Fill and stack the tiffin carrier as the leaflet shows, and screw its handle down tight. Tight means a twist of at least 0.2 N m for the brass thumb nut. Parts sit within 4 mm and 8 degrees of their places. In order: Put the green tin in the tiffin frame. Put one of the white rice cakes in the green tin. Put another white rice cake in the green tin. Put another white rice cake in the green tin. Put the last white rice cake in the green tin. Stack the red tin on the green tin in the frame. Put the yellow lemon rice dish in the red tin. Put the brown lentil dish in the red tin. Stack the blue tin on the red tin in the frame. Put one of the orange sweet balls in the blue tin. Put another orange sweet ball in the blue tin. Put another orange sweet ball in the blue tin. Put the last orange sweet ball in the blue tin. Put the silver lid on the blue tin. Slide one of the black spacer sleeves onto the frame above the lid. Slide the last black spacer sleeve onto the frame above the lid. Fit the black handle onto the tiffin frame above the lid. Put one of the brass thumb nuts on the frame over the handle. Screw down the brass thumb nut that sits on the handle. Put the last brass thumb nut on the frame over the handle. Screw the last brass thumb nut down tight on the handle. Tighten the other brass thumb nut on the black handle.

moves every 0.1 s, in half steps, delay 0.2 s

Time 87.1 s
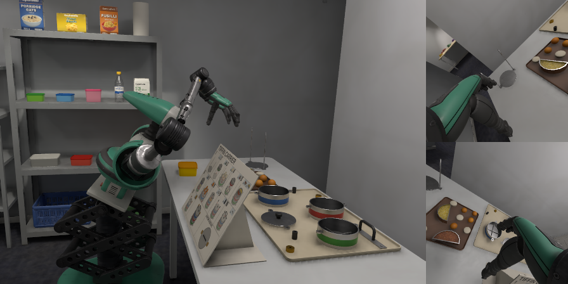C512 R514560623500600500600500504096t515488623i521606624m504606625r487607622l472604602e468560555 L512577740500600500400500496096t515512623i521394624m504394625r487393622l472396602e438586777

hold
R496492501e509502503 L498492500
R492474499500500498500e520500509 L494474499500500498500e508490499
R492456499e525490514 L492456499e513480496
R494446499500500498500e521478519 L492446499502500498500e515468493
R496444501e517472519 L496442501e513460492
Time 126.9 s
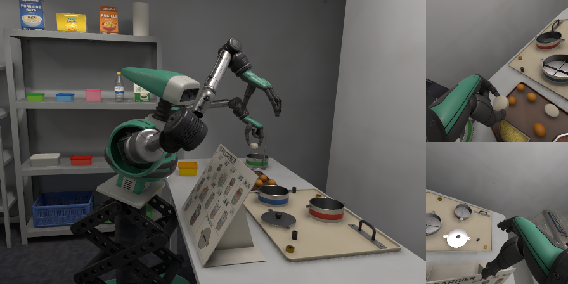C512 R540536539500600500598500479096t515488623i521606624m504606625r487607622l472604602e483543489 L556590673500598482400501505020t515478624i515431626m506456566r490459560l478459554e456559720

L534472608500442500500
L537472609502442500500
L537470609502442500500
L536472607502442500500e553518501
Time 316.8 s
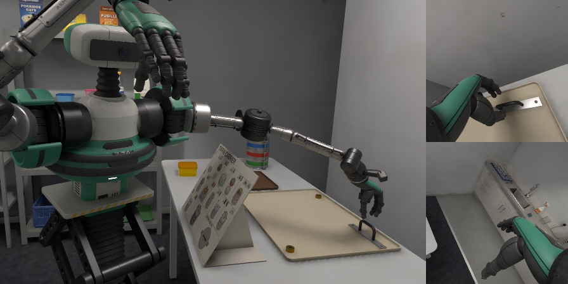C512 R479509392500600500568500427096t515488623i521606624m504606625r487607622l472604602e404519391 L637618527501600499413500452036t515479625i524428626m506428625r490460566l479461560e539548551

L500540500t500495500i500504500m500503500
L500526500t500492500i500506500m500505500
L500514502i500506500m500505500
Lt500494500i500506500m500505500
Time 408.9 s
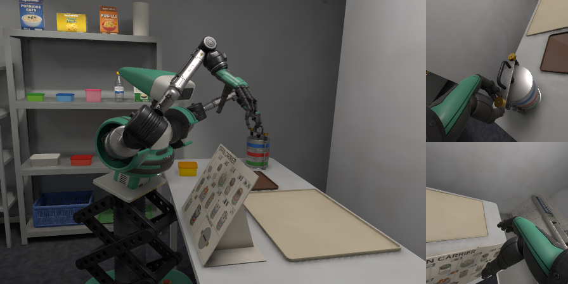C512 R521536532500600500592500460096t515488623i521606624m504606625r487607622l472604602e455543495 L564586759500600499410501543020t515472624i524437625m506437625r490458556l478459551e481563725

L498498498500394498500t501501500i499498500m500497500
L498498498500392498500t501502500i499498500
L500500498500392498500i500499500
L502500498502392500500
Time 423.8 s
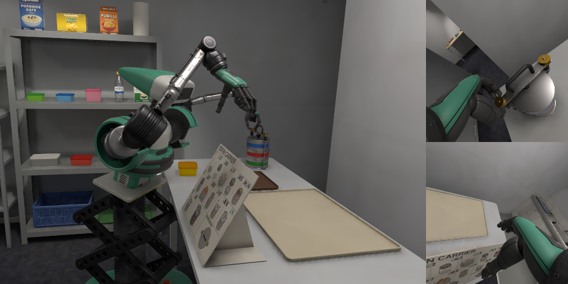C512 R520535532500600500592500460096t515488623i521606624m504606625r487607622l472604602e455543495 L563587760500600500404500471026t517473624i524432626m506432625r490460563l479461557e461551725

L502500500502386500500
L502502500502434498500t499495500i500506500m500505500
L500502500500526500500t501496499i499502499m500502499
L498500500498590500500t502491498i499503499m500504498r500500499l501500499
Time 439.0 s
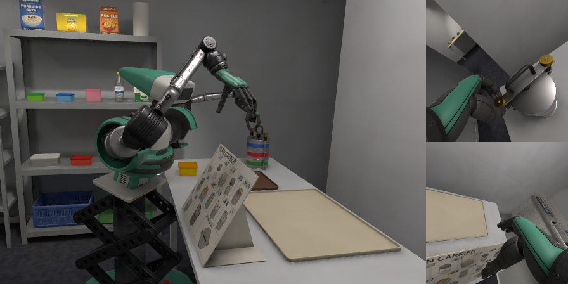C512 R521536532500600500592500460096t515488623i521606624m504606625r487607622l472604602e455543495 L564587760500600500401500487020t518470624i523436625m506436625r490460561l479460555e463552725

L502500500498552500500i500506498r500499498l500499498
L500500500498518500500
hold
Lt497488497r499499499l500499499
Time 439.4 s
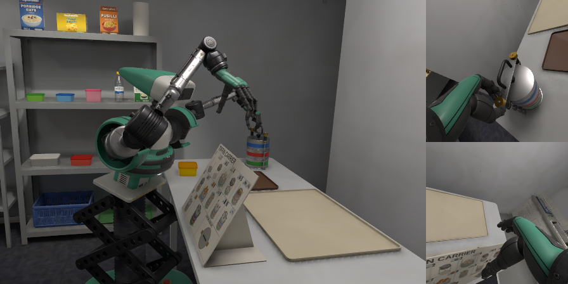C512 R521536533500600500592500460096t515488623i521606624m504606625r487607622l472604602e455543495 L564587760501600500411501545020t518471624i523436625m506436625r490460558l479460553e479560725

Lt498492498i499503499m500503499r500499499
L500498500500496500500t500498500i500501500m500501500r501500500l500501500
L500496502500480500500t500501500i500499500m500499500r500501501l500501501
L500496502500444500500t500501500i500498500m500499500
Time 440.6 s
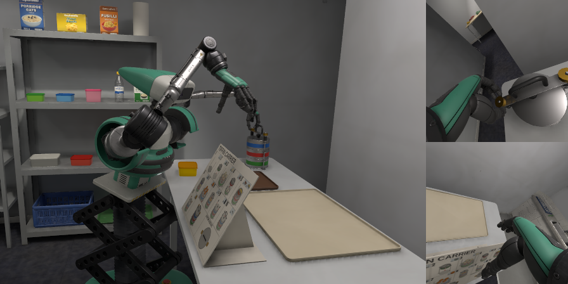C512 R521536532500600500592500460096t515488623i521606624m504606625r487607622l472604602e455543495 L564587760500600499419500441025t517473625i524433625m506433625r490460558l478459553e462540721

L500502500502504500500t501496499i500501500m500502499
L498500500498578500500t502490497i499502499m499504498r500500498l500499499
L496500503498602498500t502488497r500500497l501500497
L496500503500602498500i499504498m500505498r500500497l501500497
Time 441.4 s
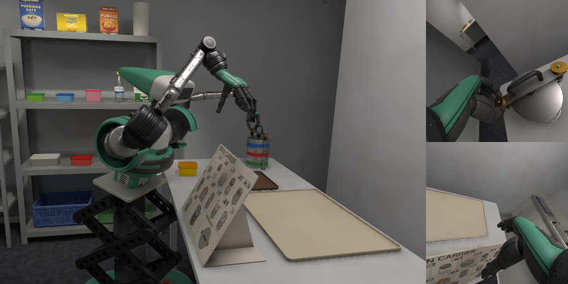C512 R521536532500600500592500460096t515488623i521606624m504606625r487607622l472604602e455543495 L564587760500600500403500477020t517470624i523436625m506436625r490460562l479461556e463551725

L500496502500584500500t499500500i500499500m500498500r500500502
L500498500498516500500t499501499i500498500m500497500
L500502498498444500500i500498500l500500501
L496498499500406500500t499499499i500499500
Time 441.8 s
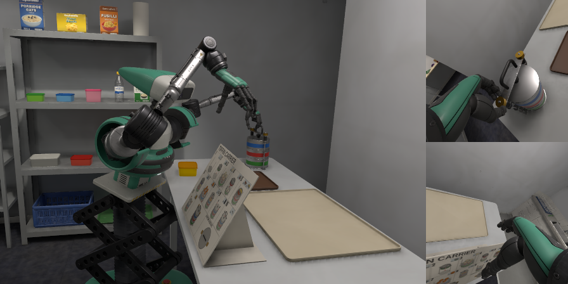C512 R521536533500600500592500460096t515488623i521606624m504606625r487607622l472604602e455543495 L564587761501600500408501538024t519473625i524434625m506434625r490460563l479461556e476558726

L495498497500398500500e431434485
L499500496500398500500
L504500497500398498500
L504498497500398498500t498500500i500502500m500501500r500500503l500500503
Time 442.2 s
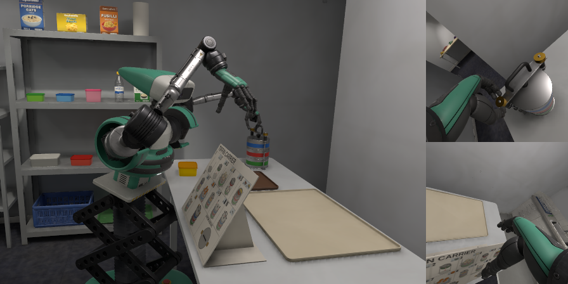C512 R520535533500600500592500460096t515488623i521606624m504606625r487607622l472604602e455543495 L564587761500600500402500482026t517473624i524433625m506433625r490460563l479461557e463550725

L502500498500396498500i500504500m500504500
L502500500500396500500t498501500i500504500
L500500502502462500500i500505500m500499500
L500502500500548500500t500498500i500501500m500501500
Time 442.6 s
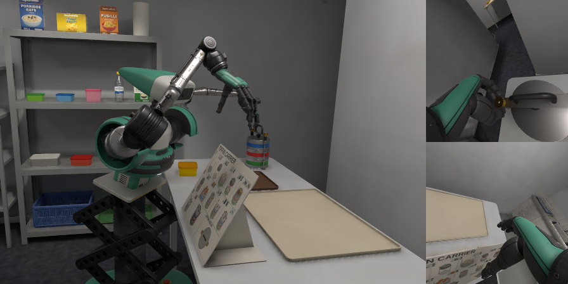C512 R521535532500600500592500460096t515488623i521606624m504606625r487607622l472604602e455543495 L564588760500600499440500420024t516473624i524435625m506434625r490460565l479461559e466534718

L496498501498596500500t500493499i499502499m500503499r500500498l500500498
L494498503498602500500t501489497i499504498m500506498r500500497l501500497
L498500502500602498500t500489497i499506498
L500500502500604498500i499508498m500506498r500500497l501499497
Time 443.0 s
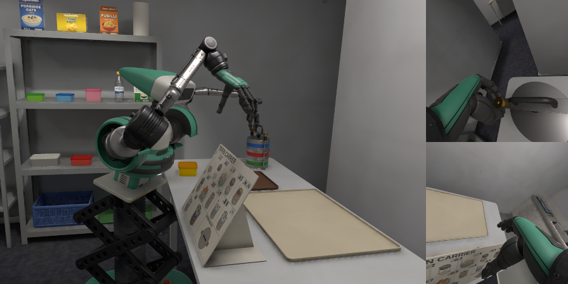C512 R521536532500600500592500460096t515488623i521606624m504606625r487607622l472604602e455543495 L564588760500600499430499429022t516472624i524436626m506435625r490460565l479461559e464537720

L498498502500604500500t499492499i499506499m500504499l500500498
L499498504500602500500t500497500i500501500m500501500r500500501l500500501
L501496504500600500500t500501500i500499500m500499500
L500496502498556498500i500498500m500498500
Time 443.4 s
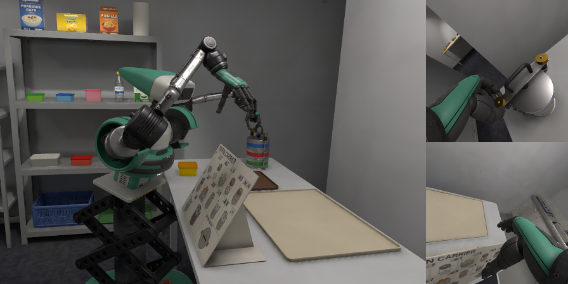C512 R521536532500600500592500460096t515488623i521606624m504606625r487607622l472604602e455543495 L564587760500600500400500495020t517471624i524436625m506436625r491460561l479460555e465553726

L500500498498480498500t499501499
L498498498500424500500
L495498497500404500500e420444493
L499500496500398498500
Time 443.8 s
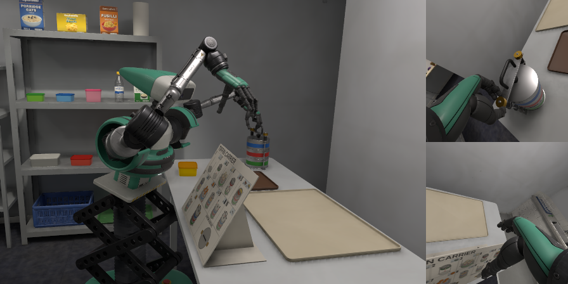C512 R521536533500600500592500460096t515488623i521606624m504606625r487607622l472604602e455543495 L564587761500600500402500520025t517473624i524434626m506434625r491460563l479461557e469556726

L502500498500396498500t500499500
L502500498500398498500i500501499
L502498498500398498500t498499501i500506500m500504500r500500503l500500502
L502500498500394500500t498498501m500505500
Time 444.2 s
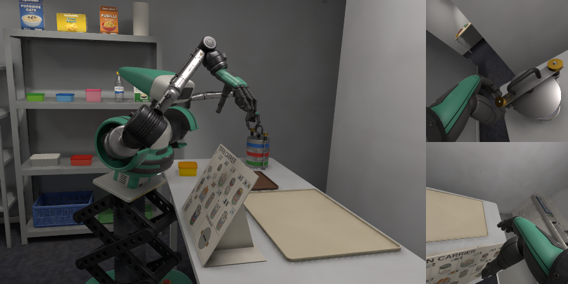C512 R521536532500600500592500460096t515488623i521606624m504606625r487607622l472604602e455543495 L564587760500600500410500457025t517473623i524433626m506434625r491460563l479461557e461544723

L502500500500416500500t499497501i500499500m500502500e558458470
L502502500500496500500t500495500m500500499
L498500500500572500500t501496499i499505499m500503499r499500500
L496500503498602498500t501492497i499509498m500506498r499500497l500500498
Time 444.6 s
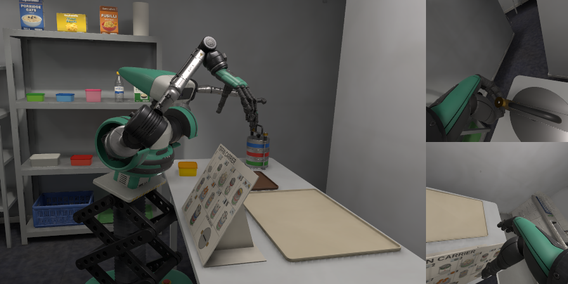C512 R521536532500600500592500460096t515488623i521606624m504606625r487607622l472604602e455543495 L564588760500600500460500409022t515472625i524435626m506435626r491460566l479461559e469531716

L497500505498604498500t500488496i499511498m500509497r500500497
L498500502500602500500t498488496r500500497l501500497
L498500502500604500500i498508498r500500497
L498500502500604500500m500506498r500500497l501499498
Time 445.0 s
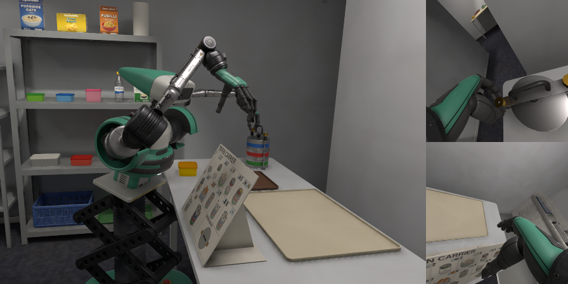C512 R521535533500600500592500460096t515488623i521606624m504606625r487607622l472604602e455543495 L564587760500600499409500458019t517471624i525438626m506436625r490460564l479461557e462546724

L499500504500602498500r500500497l500500498
L499498504500594500500
L499500504498562500500r500499497l500500498
L498500502498526500500
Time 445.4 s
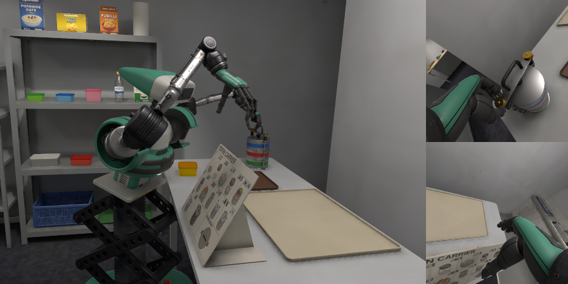C512 R521536532500600500592500460096t515488623i521606624m504606625r487607622l472604602e455543495 L564587760500600500402500522020t517472624i524438626m506437625r490460561l479460555e471556726

Lt497487497r500499498l500499498
L498500502
Lt497490497i499506498m500505498r500499499
L498498502500496500500t499496499i500502499m500502499
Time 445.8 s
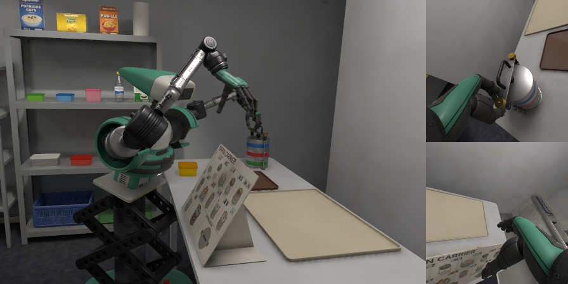C512 R521536532500600500592500460096t515488623i521606624m504606625r487607622l472604602e455543495 L564587760501600500412501548020t517471624i524438626m506437625r490459558l479460553e481559725

L499498504500488500500t500501500i500499500m500499500r500500501l500501501
L499496504500456500500t500501500m500499500r500501501
L498498502500420500500t500502500i499499500m500499500
L498500498500402498500t500502500i499498500m500497500e408448497
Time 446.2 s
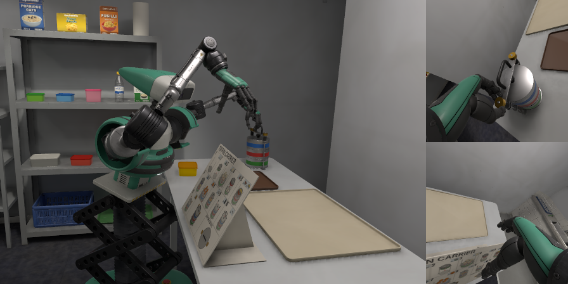C512 R521536532500600500592500460096t515488623i521606624m504606625r487607622l472604602e455543495 L564587760500600500410500545022t517472624i524436626m506435626r490459557l478460552e480559725

L498500498500398498500t500502500
L499498496500398498500i500499500
L502498498500398498500t500499500
L502498498500396498500t498497500i500503499m500504500r500500508l501501507
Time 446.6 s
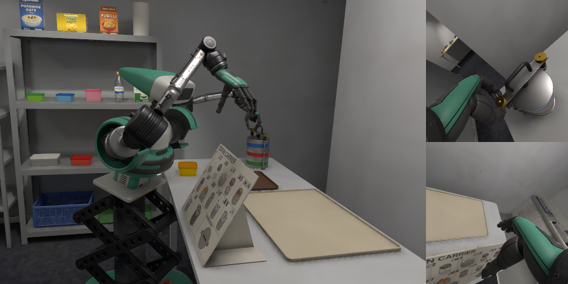C512 R521535533500600500592500460096t515488623i521606624m504606625r487607622l472604602e455543495 L564587761500600500402500481027t517475624i524433626m506433626r490460558l478460553e463549725

L502500498500392500500t498495500m500506500
L502502498500402500500t499495500m500506500
L502502500500478500500t500499500m500502499
L500502500500562500500t501495499i500504499m500504498l500500499
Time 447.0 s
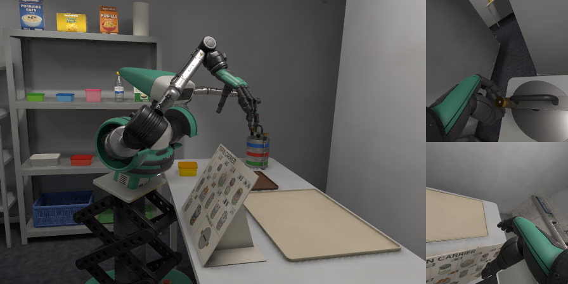C512 R521535532500600500592500460096t515488623i521606624m504606625r487607622l472604602e455543495 L564587760500600499442499418023t515472624i524434626m506435626r491460564l479461558e467532717

L498502500498600498500t502490497i499506499m500506497r500500497l500500498
L496500503500602498500t501487496i499507498m500507497l501500497
L498500502500600500500r500500497
L500500502500602500500t499489497r500500497l501499497
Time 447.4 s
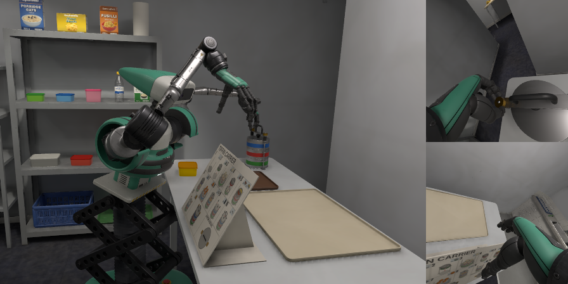C512 R521535533500600500592500460096t515488623i521606624m504606625r487607622l472604602e455543495 L564588760500600499426500433020t516471624i524436625m506436625r490460565l479461559e463537720

L500500502500604500500t499493498i499504499m500504499r500500499l500500499
L500498502500602500500t500498500i500501500m500501500r500500501l500500501
L500494502500596500500t500501500i500499500m500499500
L500498500500540500500i500498500m500498500
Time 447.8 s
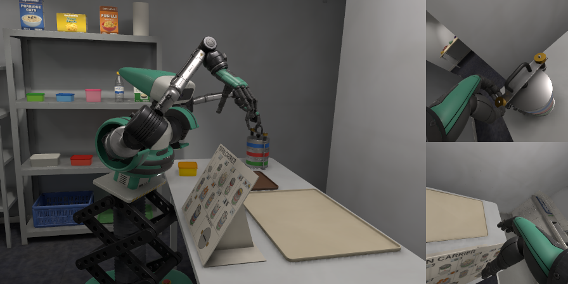C512 R521536532500600500592500460096t515488623i521606624m504606625r487607622l472604602e455543495 L564587760500600500400500501020t517471624i524436625m506437625r491460562l479461556e466554726

L498502498500464500500t499501500i500498500m500497500
L494498499500416502500t499500499i500497500m500497500e413456502
L496500499500400500500
L500500498500396500500m500498500r500500501l500500501
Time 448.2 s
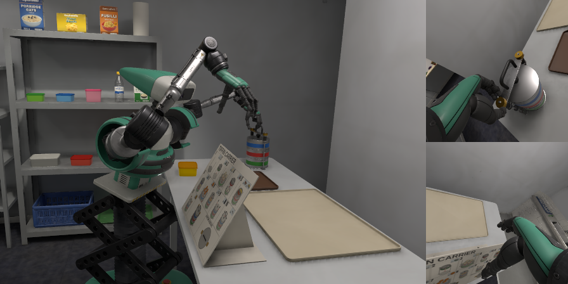C512 R521536533500600500592500460096t515488623i521606624m504606625r487607622l472604602e455543495 L564587761501600500404501527025t517474625i524434625m506435625r491460563l479461557e473557726

L502500498500398498500t499500500r500500502l500500502
L502498498502400500500
L502498498502398500500t499497501i500505500m500505500r499500502
L502500498502392500500l500500501
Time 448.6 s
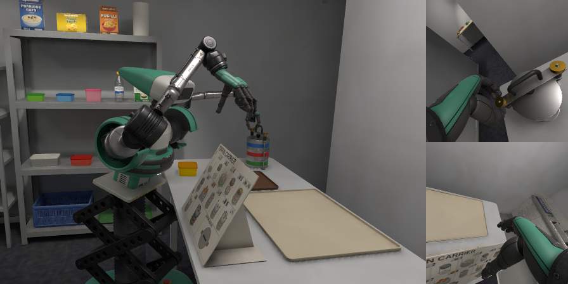C512 R521536532500600500592500460096t515488623i521606624m504606625r487607622l472604602e455543495 L564587760500600499415500447027t516474624i524432625m506432625r491460565l479461559e462538720

L502502500502428498500t499496500i500505500m500505500
L500502502500514500500t500499500i500501500m500501500e492502501
L498500500498582500500t500494498i499502499m500503498r500500499l500500499
L496500503500604500500t501489497i499504498m500506497r500500497l500500498
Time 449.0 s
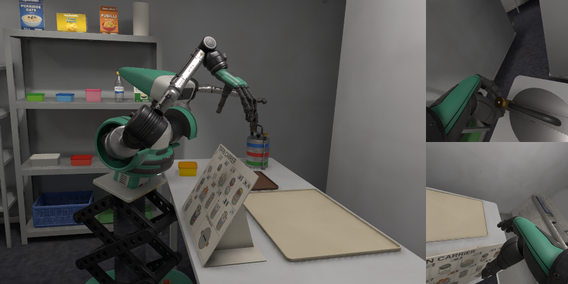C512 R521536532500600500592500460096t515488623i521606624m504606625r487607622l472604602e455543495 L564588760500600500459500409022t515472625i524436626m506435626r490460566l479461560e470530715

L498500502500604498500t501487496i499507498m500507497l501500497
L500500502500602500500t500488497r500500497
L500498502500602500500t499489497
L500498502498602500500t499495499i499503499m500502499r500500499
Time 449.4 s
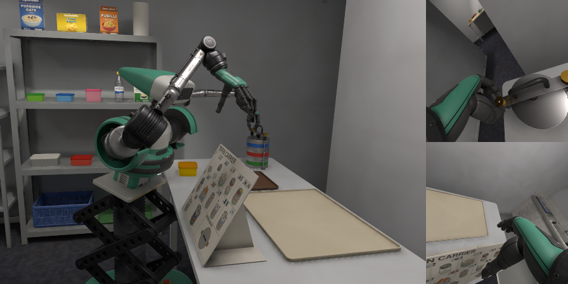C512 R520535533500600500592500460096t515488623i521606624m504606625r487607622l472604602e455543495 L564588760500600500411500454020t517470624i524436625m507436625r490460564l479461558e462542722

L500496502498600500500t500499500i500499500m500499500r500500501l500500501
L500496502500580498500t500501500i500498500m500498500
L500498500500510498500t499501500i500498500m500498500
L498498498500442500500t499501500m500498500
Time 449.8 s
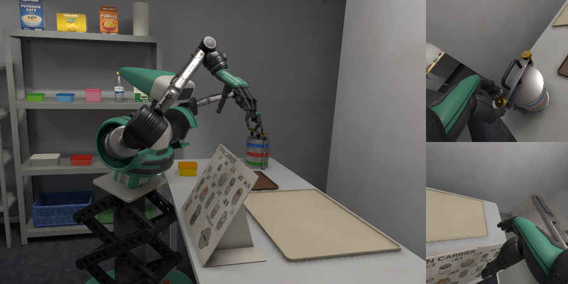C512 R521535532500600500592500460096t515488623i521606624m504606625r487607622l472604602e455543495 L564587761500600500403500526021t518472624i524435625m507436625r490460563l479461557e473557726

L493498497498408500500
L497500496498398500500t500500499m500499500e433432485
L502500498500396500500i500499500m500499500
L502500498502398500500
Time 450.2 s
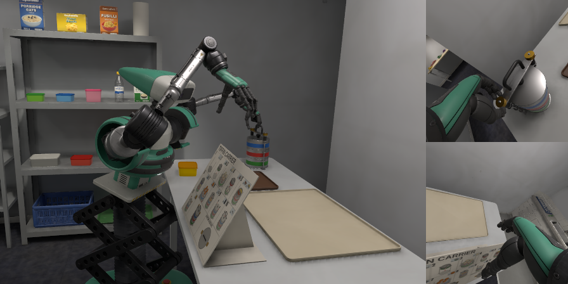C512 R521535533500600500592500460096t515488623i521606624m504606625r487607622l472604602e455543495 L564587761500600500400500502025t517474625i524433625m507434625r490460563l479461557e466554726

L502498498502400498500t498499500i500503500m500502500r500500503l500500502
L502498498500396498500t498497501i500505500m500504501
L502500500500396498500i500506500m500504501r500500502
L502502500500462500500t499496500i499501500m499500500
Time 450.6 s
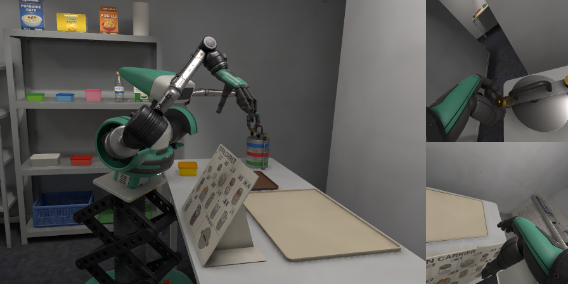C512 R521536532500600500592500460096t515488623i521606624m504606625r487607622l472604602e455543495 L564588760500600500432500427024t516473624i524434626m507434625r490460565l479461559e466532717

L500502500500548500500t501497499i499502499m500503498e470520513
L496500503498596500500t501492498i499504499m500505498r500500498l501500498
L495500505500604500500t501488496i499506498m500508497r500500497
L498500502500602498500i499508498r500500497l501500497
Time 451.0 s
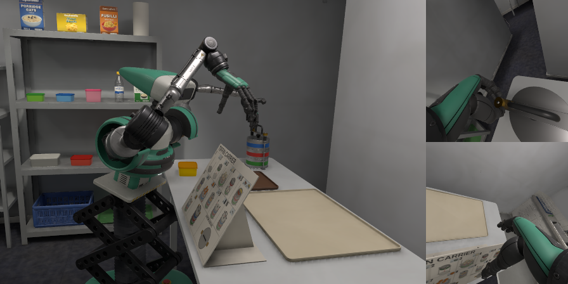C512 R521536532500600500592500460096t515488623i521606624m504606625r487607622l472604602e455543495 L564588760500600500437500423021t516472624i524436626m506435625r490460566l478461559e464535718

L500500500500602498500t498489497m500506498r500500497
L500498502500604500500r500500497l501500497
L500498502500602500500r500500497
L500496502500596500500t498488497i499507498r500500497l500500498
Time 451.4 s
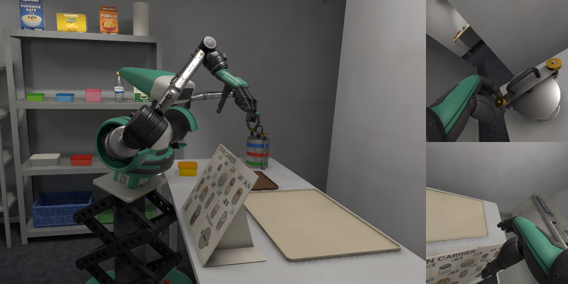C512 R521536532500600500592500460096t515488623i521606624m504606625r487607622l472604602e455543495 L564588760500600500403500478019t517471624i524436626m506436625r490460563l479461556e462548724

L500498502498576500500m500505498r500499497l500500498
L498500500498540500500
Lt496487496m500504498r500499498l500499498
L498498500500502500500
